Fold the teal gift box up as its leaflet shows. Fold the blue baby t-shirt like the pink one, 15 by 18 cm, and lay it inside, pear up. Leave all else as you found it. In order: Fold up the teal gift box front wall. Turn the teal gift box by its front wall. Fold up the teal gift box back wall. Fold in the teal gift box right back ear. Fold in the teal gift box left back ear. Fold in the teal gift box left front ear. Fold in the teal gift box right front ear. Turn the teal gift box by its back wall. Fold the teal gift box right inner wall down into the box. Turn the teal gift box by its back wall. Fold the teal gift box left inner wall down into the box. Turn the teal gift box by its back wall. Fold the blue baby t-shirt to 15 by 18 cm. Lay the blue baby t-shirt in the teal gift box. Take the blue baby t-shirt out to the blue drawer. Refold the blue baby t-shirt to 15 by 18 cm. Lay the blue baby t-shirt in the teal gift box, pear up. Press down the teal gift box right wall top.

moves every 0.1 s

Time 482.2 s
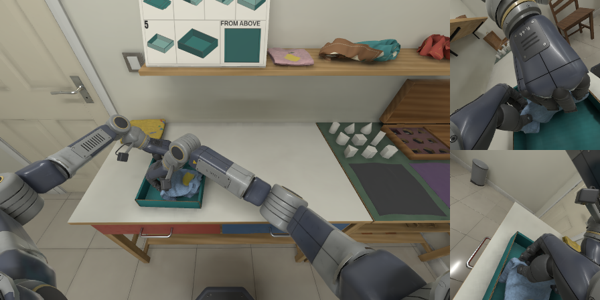C546 R444638335500600500401500514000t515536626i523553626m504550627r487548622l473549609e537603299 L444639361507600501401507486003t516461625i521440625m504446628r487451622l473449609e393577288 E500546

L501499499
hold
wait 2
L502498500500500501500
hold
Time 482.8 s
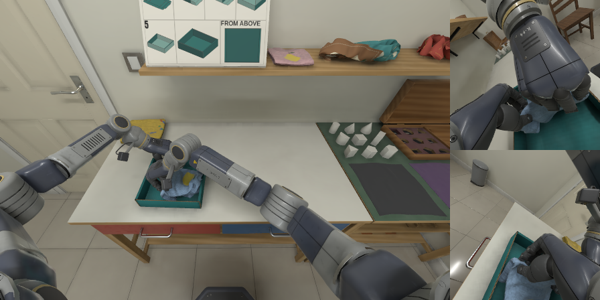C546 R444638335500600500401500513000t515536626i523553626m504550627r487548622l473549609e537603299 L444638361507600501401507486003t516461625i521440625m504446628r487451622l473449609e393577288 E500546

L501499499
hold
hold
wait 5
R504493499 L504492500
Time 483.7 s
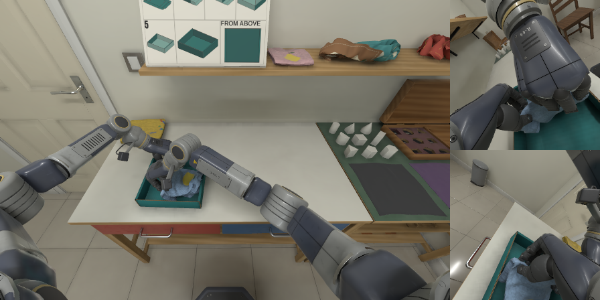C546 R444638335500600500401500513000t515536626i523553626m504550627r487548622l473549609e537603299 L444638361507600501401507486003t516461625i521440625m504446628r487451622l473449609e393577288 E500546

R507486499501501500500 L506485500500499500500
R508481500 L508482500e500490503
R508481499500501501500 L508481500500499500500e500488504
R509481500 L508480501500499500500e501489504
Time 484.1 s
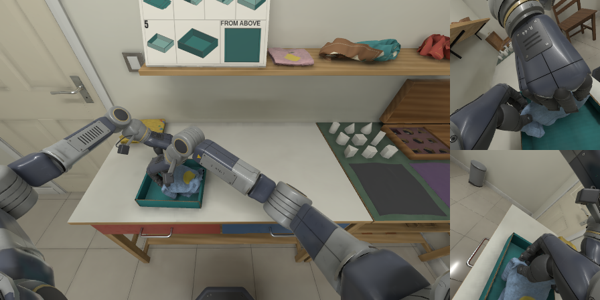C546 R447631335499600500401499515000t515536626i523553626m504550627r487548622l473549609e539602300 L447631362507600501401507485003t516461625i521440625m504446628r487451622l473449609e392573289 E500546

R509481500500501500500 L508480501500499500500e502490505
R509479500500501500500 L509479500500499500500
R510479500500501501500 L510479500500499500500
R510479499500502501500 L510478501500498500500
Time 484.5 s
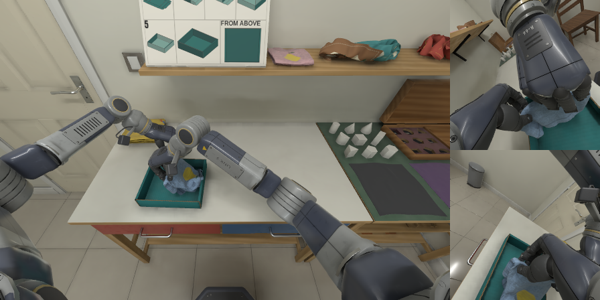C546 R451622336498600500401498517000t515536626i523553626m504550627r487548622l473549609e541600302 L451622363507600501402507483003t516461625i521440625m504446628r487451622l473449609e393568290 E500546

R510479499 L510478501500498500500
R510478500500502500500 L509478501500498500500e502488503
R509477500500502501500 L509478500500498500500e502487503
R509477500500502501500 L509477500500498500500e502486503
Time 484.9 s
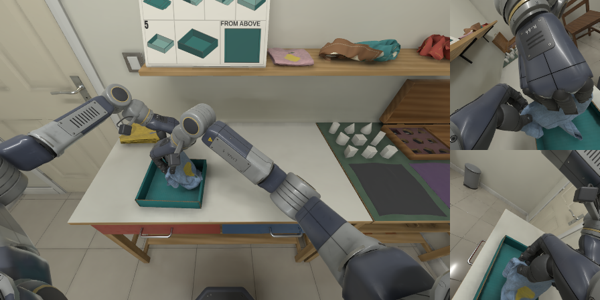C546 R454612336497600501402497520000t515536626i523553626m504550627r487548622l473549609e543598303 L455612363507600501402507480003t516461625i521440625m504446628r487451622l473449609e393563291 E500546

R509477500500502500500 L509477500500498500500
R509478499500502500500 L509478500500498500500
R509477500500502501500 L508478501500498500500
R508478499500502500500 L508478500500498500500
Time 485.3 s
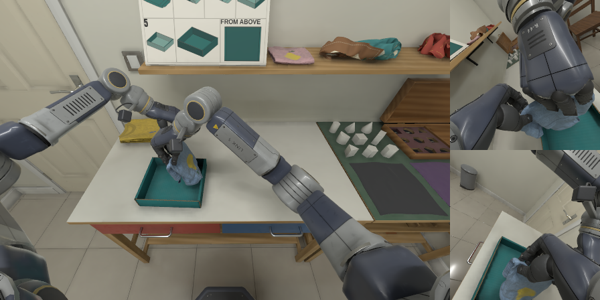C546 R458602337497600501403497523000t515536626i523553626m504550627r487548622l473549609e544594306 L458602364507600501403507477003t516461625i521440625m504446628r487451622l473449609e394557292 E500546

R507478499500502500500 L508478500501498500500
R507479499 L506479500e503487502
R506479500e498490502 L505479500
R505480499 L505480500
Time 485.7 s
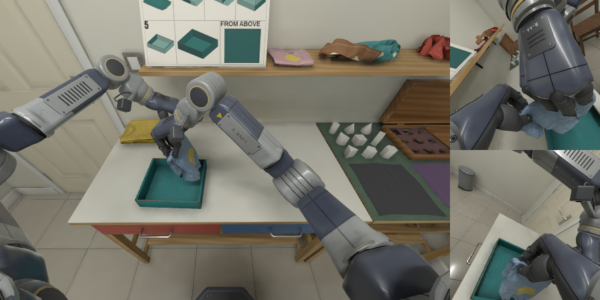C546 R460594337497600500403497524000t515536626i523553626m504550627r487548623l473549609e544590308 L460594364507600502403507476003t516461625i521440625m504446628r487451622l473449609e395553292 E500546

R504481498 L505481499
R504481499 L504481499
R504483499 L504483499
R503489499 L503489499
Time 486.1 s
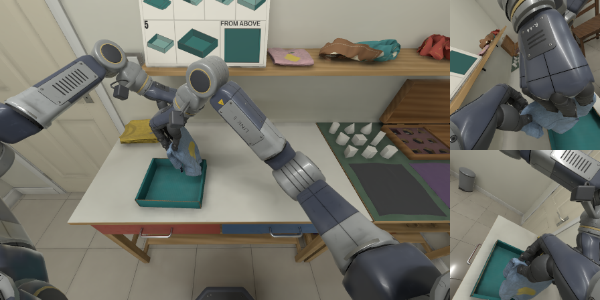C546 R462586337497600501403497524000t515536626i523553626m504550627r487548623l473549609e543585310 L462586364507600502403507476003t516461625i521440625m504446628r487451622l473449609e396549293 E500546

hold
hold
R501500498
hold
hold
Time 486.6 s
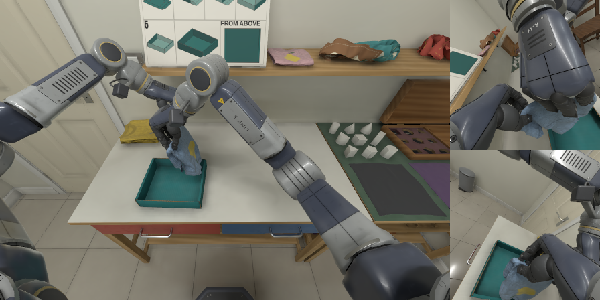C546 R462586337497600500403497524000t515536626i523553626m504550627r487548623l473549609e543585310 L462586364507600502403507476003t516461625i521440625m504446628r487451622l473449609e396549293 E500546

L501499499
hold
hold
hold
hold
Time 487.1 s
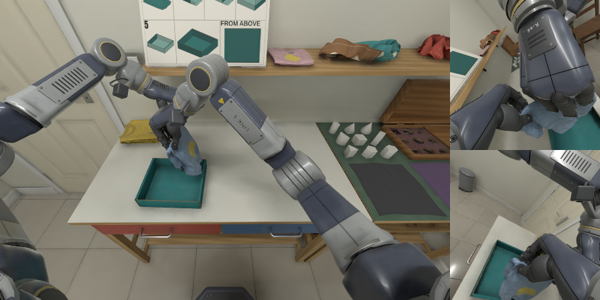C546 R462586337497600500403497524000t515536626i523553626m504550627r487548623l473549609e543585310 L462586364507600502403507476003t516461625i521440625m504446628r487451622l473449609e396549293 E500546

B500498500
B500488500
B500473501
B500459501
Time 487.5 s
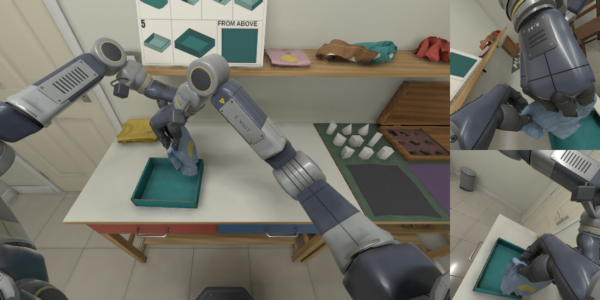C546 R463586337498600500403498524000t515536626i523553626m504550627r487548623l473549609e544585310 L463586364508600502403508476003t516461625i521440625m504446628r487451622l473449609e397549293 E500546

L509498499 B500450501
B500449501
B500456501
B500470500
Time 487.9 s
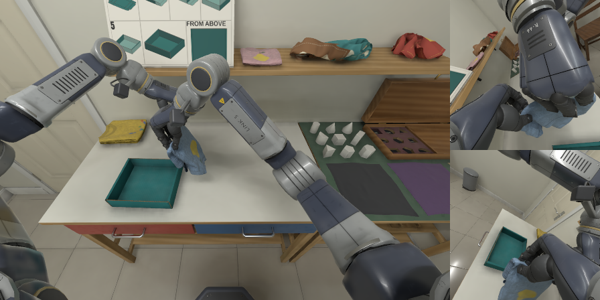C546 R461586337496600500403496524000t515536626i523553626m504550627r487548623l473549609e539585310 L461586364506600502403506476003t516461625i521440625m504446628r487451622l473449609e392549293 E500546

B500486500
hold
hold
hold
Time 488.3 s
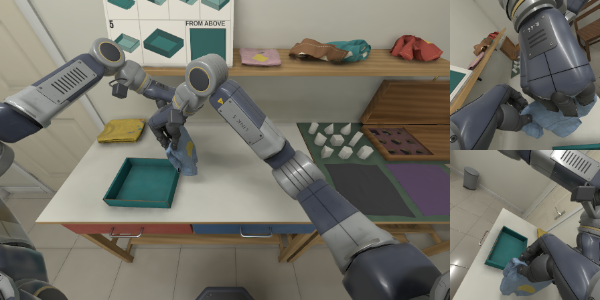C546 R462586337497600501403497524000t515536626i523553626m504550627r487548623l473549609e544585310 L462586364507600502403507476003t516461625i521440625m504446628r487451622l473449609e397549293 E500546

hold
hold
hold
hold
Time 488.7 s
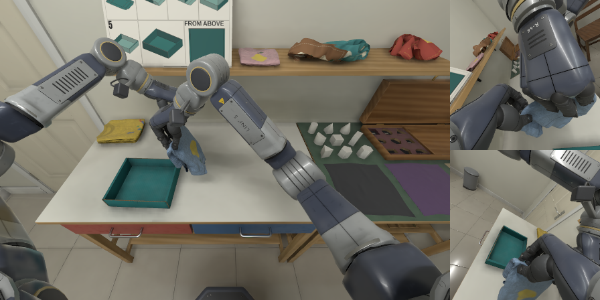C546 R462586337497600500403497524000t515536626i523553626m504550627r487548623l473549609e543585310 L462586364507600502403507476003t516461625i521440625m504446628r487451622l473449609e396549293 E500546

hold
hold
hold
hold
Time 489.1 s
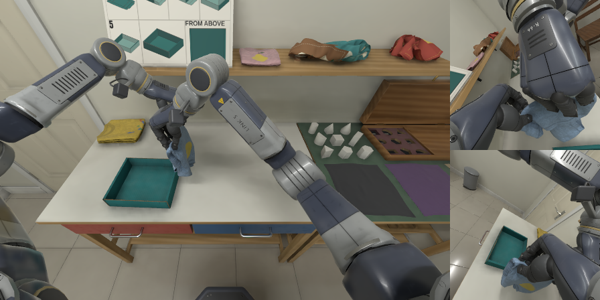C546 R462586337497600500403497524000t515536626i523553626m504550627r487548623l473549609e543585310 L462586364507600502403507476003t516461625i521440625m504446628r487451622l473449609e396549293 E500546

hold
hold
hold
hold
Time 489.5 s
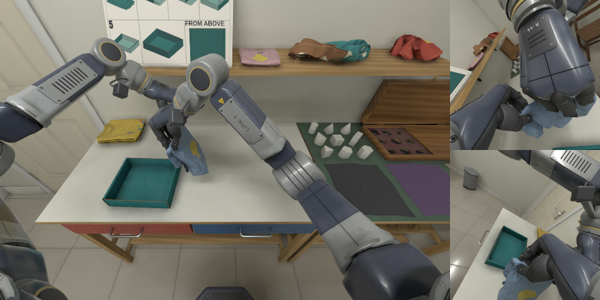C546 R462586337497600500403497524000t515536626i523553626m504550627r487548623l473549609e543585310 L462586364507600502403507476003t516461625i521440625m504446628r487451622l473449609e396549293 E500546

hold
hold
hold
hold
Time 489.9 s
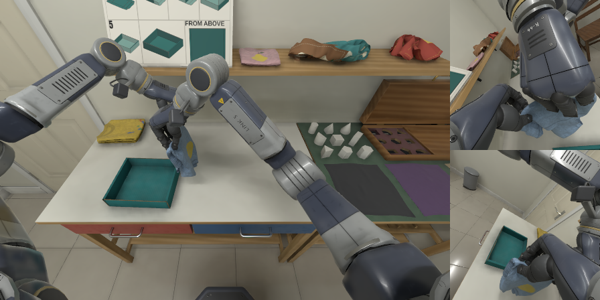C546 R462586337497600500403497524000t515536626i523553626m504550627r487548623l473549609e543585310 L462586364507600502403507476003t516461625i521440625m504446628r487451622l473449609e396549293 E500546

hold
hold
hold
hold
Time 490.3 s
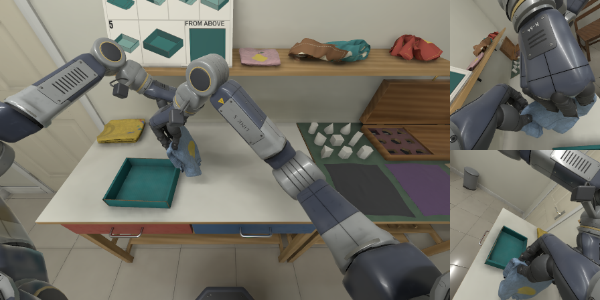C546 R462586337497600500403497524000t515536626i523553626m504550627r487548623l473549609e543585310 L462586364507600502403507476003t516461625i521440625m504446628r487451622l473449609e396549293 E500546

hold
hold
hold
hold
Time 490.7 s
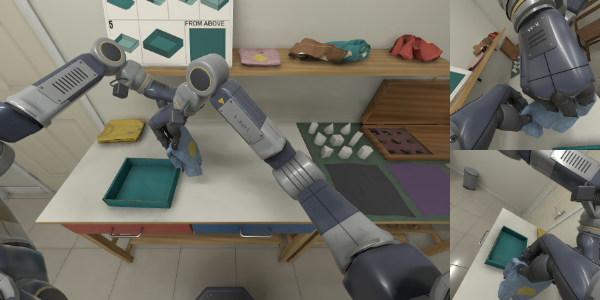C546 R462586337497600500403497524000t515536626i523553626m504550627r487548623l473549609e543585310 L462586364507600502403507476003t516461625i521440625m504446628r487451622l473449609e396549293 E500546

hold
hold
hold
hold
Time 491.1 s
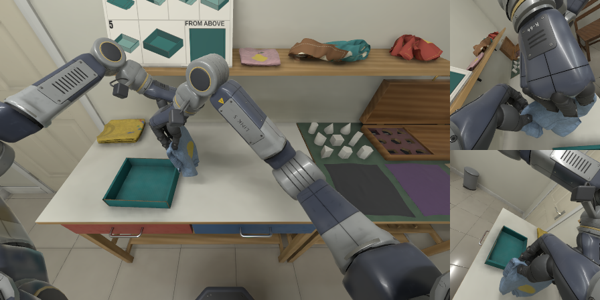C546 R462586337497600500403497524000t515536626i523553626m504550627r487548623l473549609e543585310 L462586364507600502403507476003t516461625i521440625m504446628r487451622l473449609e396549293 E500546

hold
hold
hold
hold
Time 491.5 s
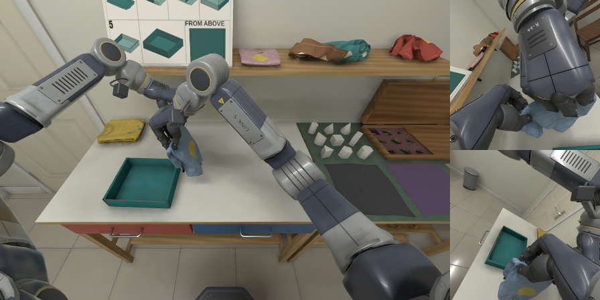C546 R462586337497600500403497524000t515536626i523553626m504550627r487548623l473549609e543585310 L462586364507600502403507476003t516461625i521440625m504446628r487451622l473449609e396549293 E500546

hold
hold
hold
R501500498 L501500498
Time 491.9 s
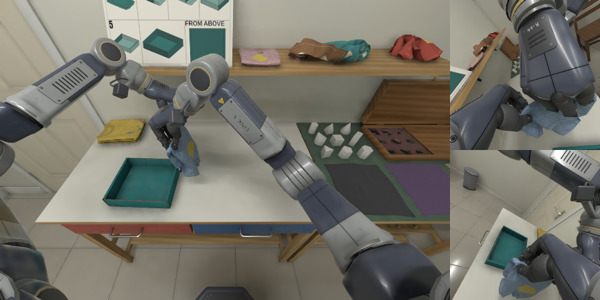C546 R462586337497600500403497524000t515536626i523553626m504550627r487548623l473549609e543585310 L462586364507600502403507476003t516461625i521440625m504446628r487451622l473449609e396549293 E500546

R502506497 L501506497
R502512496 L502512497
R502514496 L502514497
R502515496 L502515496
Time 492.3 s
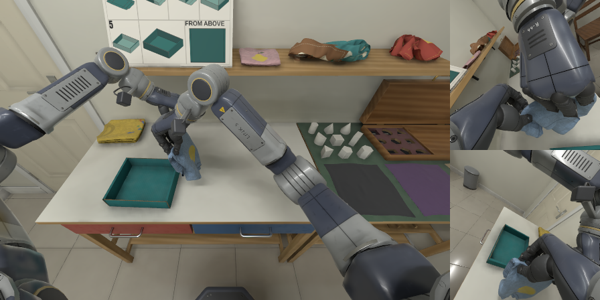C546 R462591336497600500403497524000t515536626i523553626m504550627r487548623l473549609e545588309 L462591363507600502403507476003t516461625i521440625m504446628r487451622l473449609e395552293 E500546

R502515496 L501515496
R502516496 L501515497e499508500
R502516496 L502516497e500506501
R503517497 L504517498e502507503
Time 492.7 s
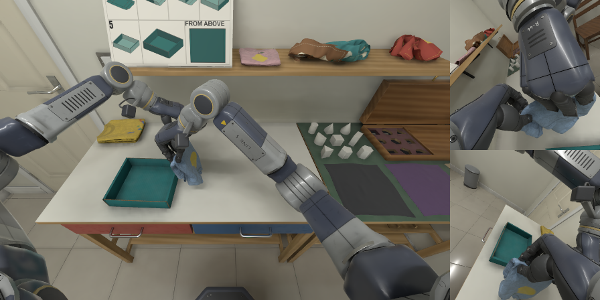C546 R462599335497600501403497524000t515536626i523553626m504550627r487548623l473549609e546593307 L462599362507600502403507476003t516461625i521440625m504446628r487451622l473449609e394555292 E500546

R505517498500500501500 L505517498500500501500
R507516498 L506516498
R509514498 L509514499500501501500
R511513498501499501500 L512513499
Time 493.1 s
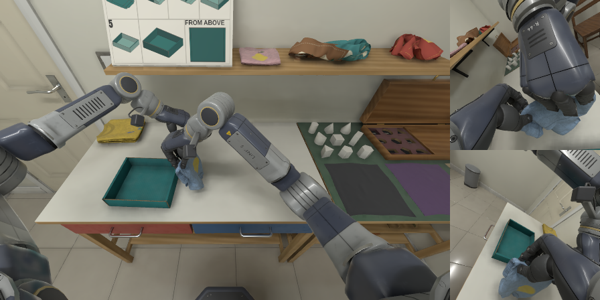C546 R465605335496600501403496523000t515536626i523553626m504550627r487548623l473549609e550598304 L465606362506600501403506477003t516461625i521440625m504446628r487451622l473449609e395558293 E500546

R515511499 L514511499500500501500
R517509498 L517508499
R519507498 L519506499500500501500e510498509
R520506499 L520505499500500501500
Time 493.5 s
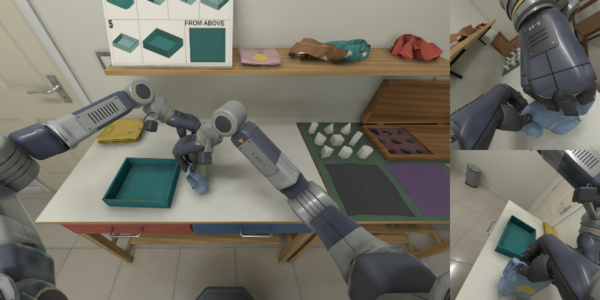C546 R472610335495600501403495523000t515536626i523553626m504550627r487548623l473549609e555604301 L472610362504600501403504477003t516461625i521440625m504446628r487451622l473449609e398559296 E500546

R521505498500499501500 L521505499500500501500
R521505498 L521506499
R521506499 L520506499500500501500
R521507499 L520506499
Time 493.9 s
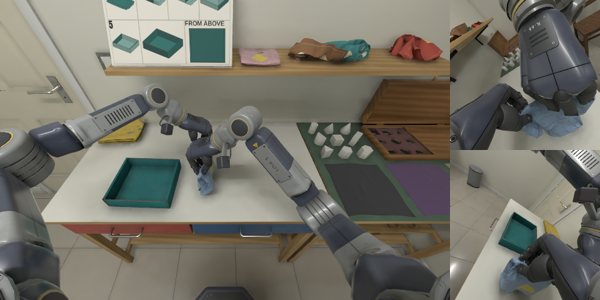C546 R480612335494600501403494522000t515536626i523553626m504550627r487548623l473549609e561608297 L480612362503600501403503477003t516461625i521440625m504446628r487451622l473449609e402560300 E500546

R520507498 L520507499e513499510
R520508498500499500500 L520508499500500501500e513499509
R520509498 L520508499
R518510499 L518509499
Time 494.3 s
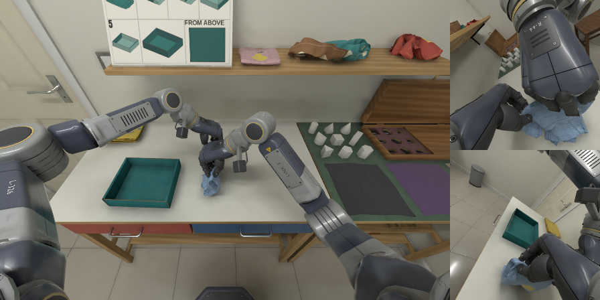C546 R490616335494600501402494521000t515536626i523553626m504550627r487548623l473549609e566611292 L489616362502600500403502477003t516461625i521440625m504446628r487451622l473449609e408560303 E500546

R511506499 L510506499
L503501498
hold
hold
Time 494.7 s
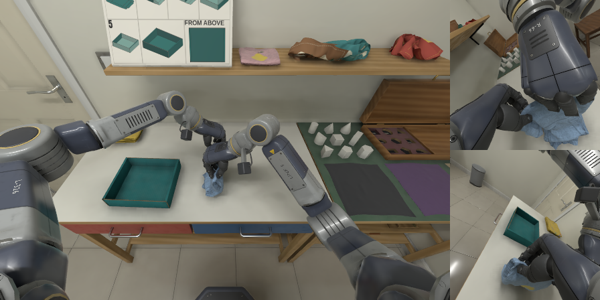C546 R491617335494600501402494521000t515536626i523553626m504550627r487548623l473549609e567613291 L491617362502600500403502477003t516461625i521440625m504446628r487451622l473449609e409561304 E500546

hold
hold
hold
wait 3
R508504499 L508505499
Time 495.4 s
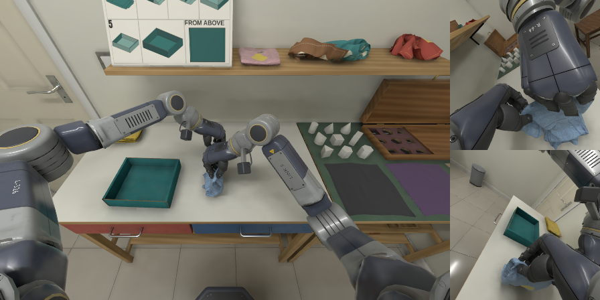C546 R492618335494600501402494521000t515536626i523553626m504550627r487548623l473549609e567613291 L491617362502600501403502477003t516461625i521440625m504446628r487451622l473449609e409561304 E500546

R516510499500500501500 L516510499
R519512498 L519512499500501501500
R518512498 L519512499e515503507
R517513498 L518512499
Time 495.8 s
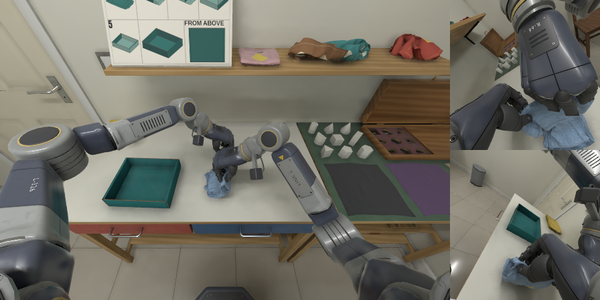C546 R499623335493600501402493521000t515536626i523553626m504550627r487548623l473549609e570617285 L499623362501600500402501478003t516461625i521440625m504446628r487451622l473449609e414563307 E500546

R517513499501499500500 L516513499
R516514499 L515514499500500501500
R515514498 L516513499
R516514499500500500500 L516513499
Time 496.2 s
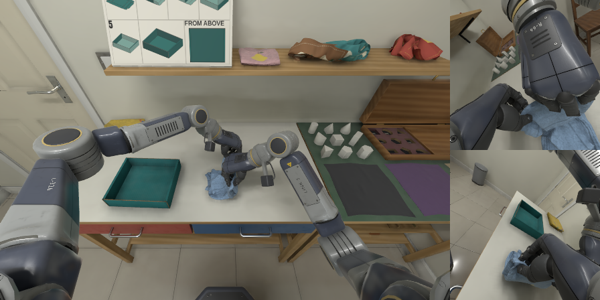C546 R506630335492600502402492520000t515536626i523553626m504550627r487548623l473549609e573620279 L506630362500600500402500478003t516461625i521440625m504446627r487451622l473449609e421566309 E500546

R516514499 L515514499
R515514498 L514514499
R514514498500500500500 L514514499500500501500
R514514499 L513514499e517505504
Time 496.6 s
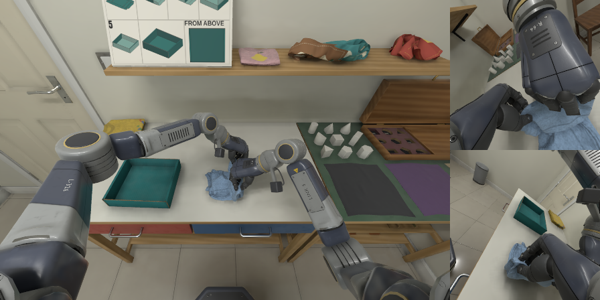C546 R513636335492600502402492520000t515536626i523553626m504550627r487548623l473549609e574623273 L513636362499600500402499478003t516461625i521440625m504446627r487451622l473449609e427570311 E500546

R514513499500499500500 L514513499e517504504
R513513498 L514513499
R513513499500500501500 L513513499
R513513499 L513512499500500501500
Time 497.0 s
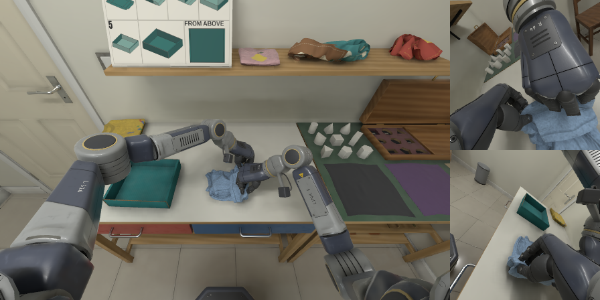C546 R519642335491600501402491519000t515536626i523553626m504550627r487548623l473549609e575625268 L519643362499600500402499478003t516461625i521440625m504446627r487451622l473449609e433572312 E500546

R514512499 L513512499
R514512498 L513512499
R513511498500499500500 L513511499
R513511499 L513510499
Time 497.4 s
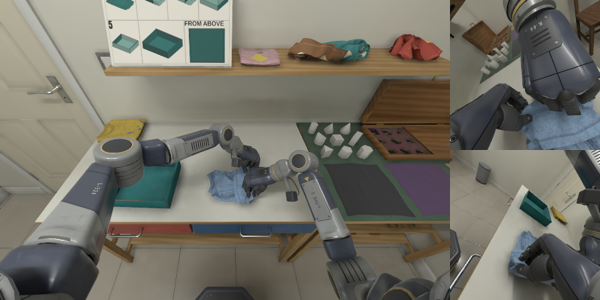C546 R525648334490600501402490518000t515536626i523553626m504550627r487548623l473549609e575627264 L525648362498600499402498478003t516461625i521440625m504446627r487451622l473449609e440576313 E500546

R513510499 L513509499501501501500
R513509499 L513509499
R513508498 L513508498500500501500
R513508498500499501500 L512508498
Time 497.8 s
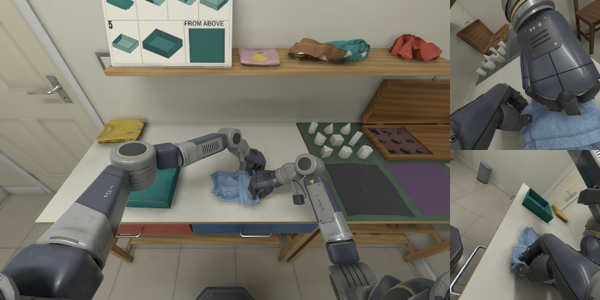C546 R531652334490600501402490518000t515536626i523553626m504550627r487548623l473549609e575628262 L531652362497600499402497479003t516461625i521440625m504446627r487451622l473449609e447578312 E500546

R512507499 L511507499
R507504499 L507504499
hold
hold
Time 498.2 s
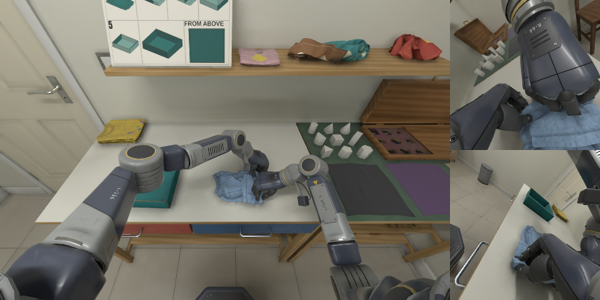C546 R533654334489599501402489517000t515536626i523553626m504550627r487548623l473549609e575628261 L533654362497600499402497479003t516461625i521440625m504446628r487451622l473449609e452580312 E500546

hold
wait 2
R500501499 L500501499
R500503499 L499503499t502476490
Rt501519493i498492496m500496497r500503500l499504500 L499503499t501483493i500508497m500506496r500496500l499497500
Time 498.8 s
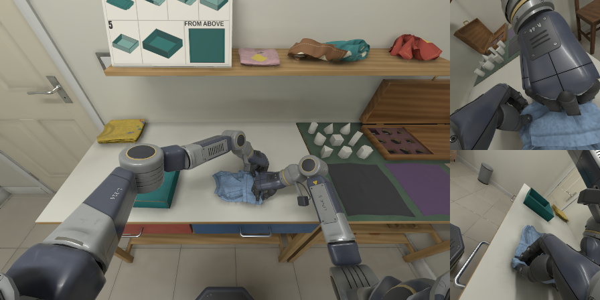C546 R533654335489599501402489517000t515536626i523553626m504550627r487548623l473549609e575628261 L533654362497600500402497479003t516461625i521440625m504446628r487451622l473449609e452580312 E500546

Rt500504497i498504499m499507498r500510500l499509500 Lt500498497i500501499m500496497r500492500l500493500
Rt500494499i499513500m499515500r500514499l499516501 Lt499509499i500496500m500489499r500487500l499486500
Rt500491499i499511499m500513499r501510499l500511500 Lt499510500i500496500m501490499r501491499l500491500
R499500499t500490500i499509499m500509499r500508499 Lt499510500i500497500m500493499r500491500l500493500
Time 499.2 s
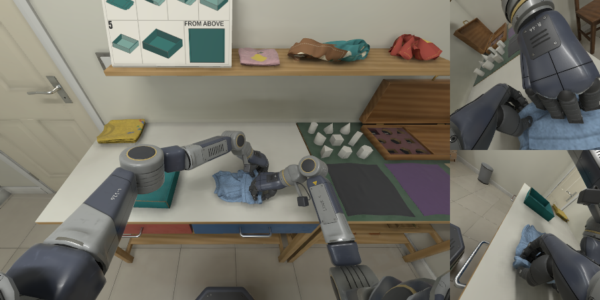C546 R533655334489599501402489517015t515533624i521563626m504563626r487561622l472563610e575628260 L533655362497600500402497479016t515467624i521436625m504436626r487440622l472437609e452580312 E500546

R499500499501500500500t500496500i500502499m500502499l501504499 Lt500508500m500498499r500495500l501496500
Rr500503500
R500498499 L499497499t500504501m500501500l500498500
R500491499 L498489499t500496500i500502500r500504500l500504500e499492503
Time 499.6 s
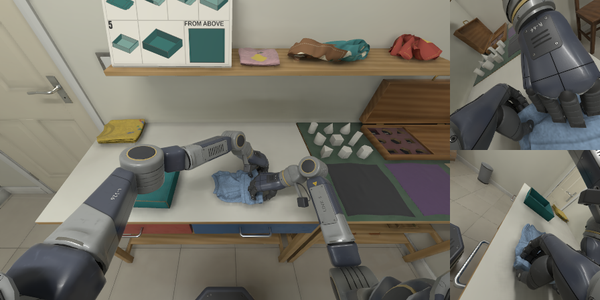C546 R533655334489599502402489517022t515528624i521565625m504565625r487565621l473567609e575628260 L533655362497600500402497479024t515473624i521435625m504434625r487435622l473433609e452580312 E500546

R500484499t500504499r500496500l500496500 L497481499t501487498i500505499m500502500e495486504
R501482499t500508499i499498500m500499500 L494477499t502480495i500509498m500504499
R502481499t500499500i500500501m500500501r500501500l500502500 L491476499500499500500t501486496i500507498r500502500l500502500
R504480499500501499500 L486477499500497500500t500496499i500503499r500503500l500502500
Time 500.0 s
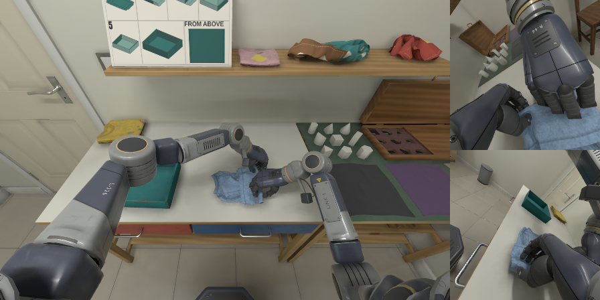C546 R534648334489599502402489517016t515533623i521564625m504565625r487562621l473564609e577627262 L531646362497600500402497478005t516459621i521441624m504438624r487439622l473438609e447574313 E500546

R506481499500503499500i500501500m500501500r500504500 L483478499500494499500t500500501i500501500m500501500
R508481499500504499500 L479479500500493498500t500503501i500499500m500499500r500499500l500499500
R510481499499504499500 L476480500500493498500t499508502i500496501m500497501r500495500l500495500e473485499
R511481499499504499500 L475482499500493499500t499511502i500494501m500496501r500493500l500493500e473483497
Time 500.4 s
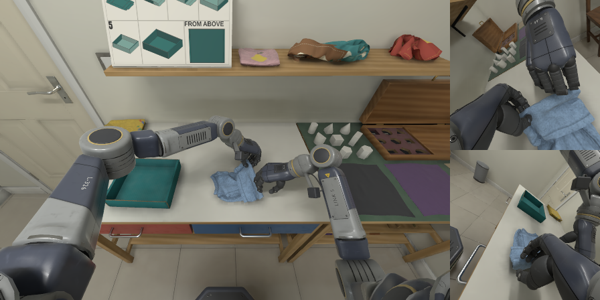C546 R538639334491600502403491522022t515528624i521565625m504566625r487566621l473568609e579625264 L522637362499600500405499469010t516463623i521439624m504437625r487439622l473437609e435568313 E500546

R512482499500504498500t500499500i500501500m500501500l500501500 L475483498500494499500t499510502r500494500l500494500e476485497
R512484500500505498500 L475485497500494499500m500498500
R511485501499505498500t500498500i500501500r500501500 L474488496500493500500t500503500i500498500r500498500
R509486501499505497500i500501500 L474491494500493500500m500499500
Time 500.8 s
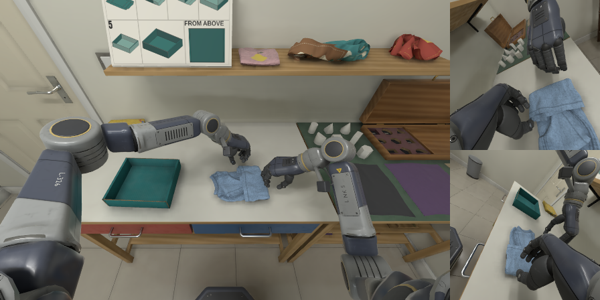C546 R543632335494600502404494529024t515527624i521566625m504566625r487567621l473569609e582623266 L511630361500600500409500459024t515473625i521434625m504434625r487433622l473431609e424561311 E500546

R509488502499506496500i500501500m500501500r500501500l500501500 L475492493500493500500m500499500l500499500
R508490502499506496500 L476493493500494500500e481487492
R507491502499505497500 L479494494500495500500
R505494501 L487496496500497500500
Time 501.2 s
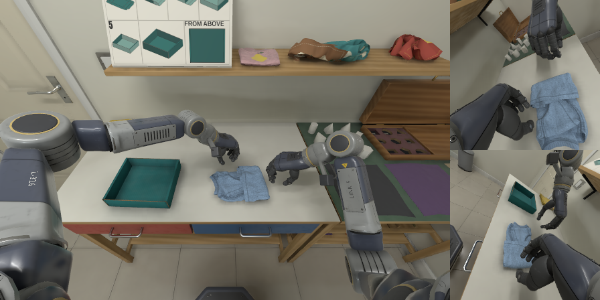C546 R547628336499600500407499537026t515526624i521567625m504567625r487567621l473570609e584621268 L501628359500600500413500451025t515473624i521433625m504433625r487432622l473430609e415555307 E500546

R501498500
hold
hold
R498500511500500499500r500501500 L502501490500503500500
